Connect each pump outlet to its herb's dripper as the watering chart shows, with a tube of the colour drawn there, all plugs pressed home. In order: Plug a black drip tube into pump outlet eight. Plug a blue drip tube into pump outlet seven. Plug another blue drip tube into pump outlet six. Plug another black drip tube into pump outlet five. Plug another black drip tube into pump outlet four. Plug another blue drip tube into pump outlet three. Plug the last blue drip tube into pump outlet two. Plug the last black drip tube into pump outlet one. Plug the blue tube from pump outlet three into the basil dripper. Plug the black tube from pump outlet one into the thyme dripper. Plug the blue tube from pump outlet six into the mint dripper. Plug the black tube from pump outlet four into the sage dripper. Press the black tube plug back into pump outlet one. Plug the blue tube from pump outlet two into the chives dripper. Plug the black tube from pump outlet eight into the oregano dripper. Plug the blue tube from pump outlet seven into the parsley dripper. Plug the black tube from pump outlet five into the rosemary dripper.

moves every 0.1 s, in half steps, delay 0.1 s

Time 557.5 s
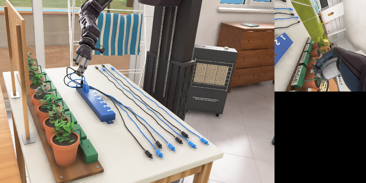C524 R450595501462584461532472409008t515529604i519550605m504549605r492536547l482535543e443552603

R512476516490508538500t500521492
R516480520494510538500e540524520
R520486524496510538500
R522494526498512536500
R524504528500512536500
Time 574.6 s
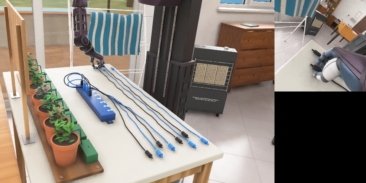C524 R450632627500599512587494548018t512524604i520555605m506554605r492534555l482532550e429527626

R502504500
Rt500499501
Rm499501500
hold
Rt500504500i500496500m500496500
hold
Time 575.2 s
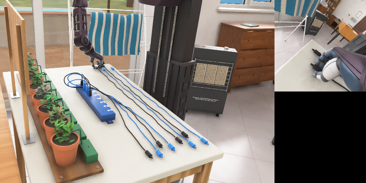C524 R450632627499599512587495548017t513525604i520554605m505554605r492534555l482532550e429527626

hold
Rt501509497i499497499m500496498
Rt503526489i498489496m499489494r500500498l501501498
Rt505538479i497483492m499483490
Rt506538477i497481491m499482490r500500498
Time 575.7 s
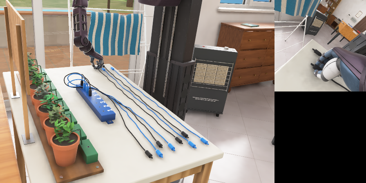C524 R450633627499599512587495548009t513529603i520550604m505550604r492534554l482533549e429527626

Ri496481491m500481490r500500498l501500498
Rt506536479m502483491r500500498
Rt505533481i500482492m501485492r500500498l500500498
R502500500t503529485i497486494m500487493r500500498l500500498
R502494500t501523489i498490496m499490495r500500498
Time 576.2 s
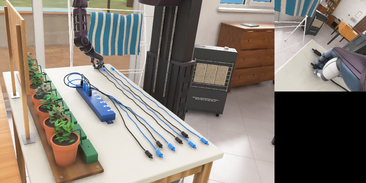C524 R450633627499599512587495548008t514529604i517550604m507549604r492534551l482533546e429527626

R502484498t500519492i501492497m498493496r500500498l500500498
R504472496t500516494i501493498m499494497r500500498
R506462494t499514495r500501498l500501499
R506454492l500501499e498468528
R504452492t500515495m500492497e500468530
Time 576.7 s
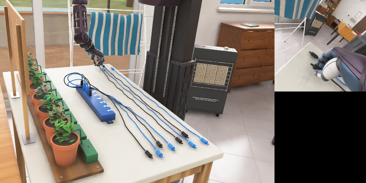C524 R451627626499599512587495548009t512529604i520550605m505551605r492535548l482534544e428524628

R504454494t501517493r500501499l500501499
R502466496t502520492i498492497m500490496
R502482498t502516494i498494498m500492496
Rt501513496i499495498m500493497r499501499
hold
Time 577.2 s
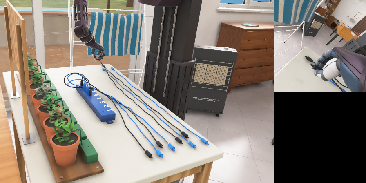C524 R451618626499599512587495548009t512529604i519550605m505551605r492536547l482535543e428517634

hold
R502474490498502500500t503522491i499491497m499489495
R502444482494504502500t504528486i498488495m499486493
R502416472490508504500
R500404464486510506500t505532483i497485493m499483491
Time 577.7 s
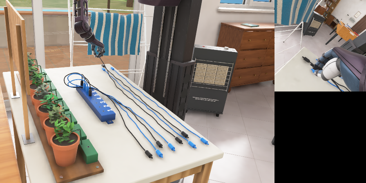C524 R451611623499600510588497547008t512530604i520550604m506551605r491536547l482535543e429513637

R498402448484510508500t505534481i497483493m498481490
R495410432482512508500t506536478i497481491m499480488
R495428414480514508500t506535479i497482492m502482490
R495450400476516508500t505533482i497484493m500483491
R497470392472518510500t504531484i497486494m499484492
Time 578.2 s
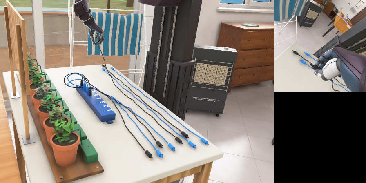C524 R450589605491599493593511535007t512529604i522548604m504550605r491536547l482535543e433501647

R499488394470520510500t504527487i495489496m500487494
R503496398468520510500t504524490i499489496m499488495
R505500408468522510500t503521491i498491496m497490495
R507500418466522510500t503518493i499492497m499491496
R509502424466524510500t503516494i499493497
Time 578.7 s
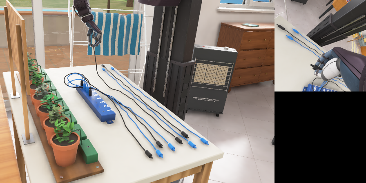C524 R449588582481594472596524516008t511529604i520549605m505550605r491536547l482535543e430503642

R511502430468524510500t503518493i499492497m500490495
R513502434468524510500t503521491i498490496m500489494
R513502436468524508500t503523490i498489496m500488494
R512502440468524508500t503525488i498488495m499487493
R514502444470524508500t504526488i498487495m499486493
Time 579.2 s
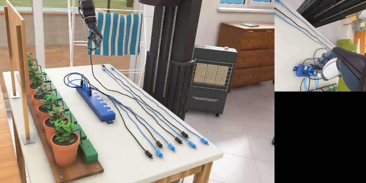C524 R451588565466582454594533488008t512529604i520549605m505550605r491536547l482535543e428507639

R516502446470526508500
R518502446470526506500
R518504446470526506500i497488495
R518504446470528506500t504525489m499487494e522564490
R518502446470528508500t504524490i497489496m499488494
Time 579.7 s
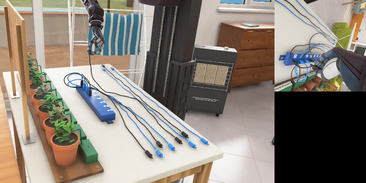C524 R454588551450567445586531460008t512529604i520549605m505550605r491536547l482535543e430518637

R518502446472530508500t504523490i498490496
R516504448472530508500
R518504446472530506500t503522491
R518506446474530508500
R520508444474530508500
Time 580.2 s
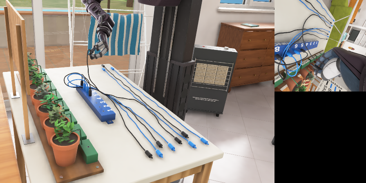C524 R457588537431549446569522431008t512529604i520550605m504550605r491536547l482535543e442541632

R520512442474532508500m500489495
R520518440474532508500
R520524440476532508500t502522491
R520536438478532508500
R520546438478532508500t502521491m500490495e593558435
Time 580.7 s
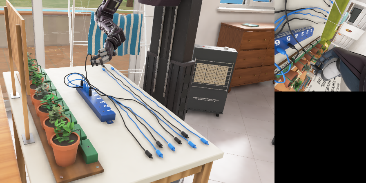C524 R461591524417535457549509413008t512529604i520549605m504550605r491536547l482535543e458558624

R520558438478530508500e589548427
R518566442478528508500e581538419
R514566452484524508500
R510558464488516506500t503523490m500489494
R506546474
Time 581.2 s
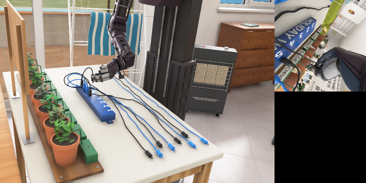C524 R464607510406522474526495403008t512529604i520549605m504550605r491536547l482535543e480569602

R504534480498502500500
R502520490
R502508496i498489495m500488494
Rt503524490
hold
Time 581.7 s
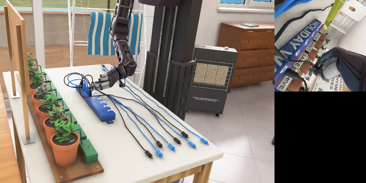C524 R464611508406522475525494403008t512529604i520549605m505550605r491536547l482535543e482570598

Rt503524489i498489495
hold
hold
Rt504526488i497488495
Rm499487493
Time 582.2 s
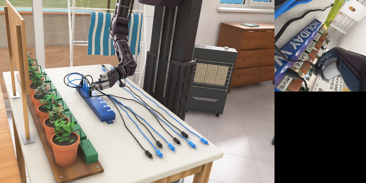C524 R464611508406522475525494403008t512529604i520549604m506550605r491536547l482535543e482570598

Rt504527487
Ri498487495
Rt504528487
hold
hold
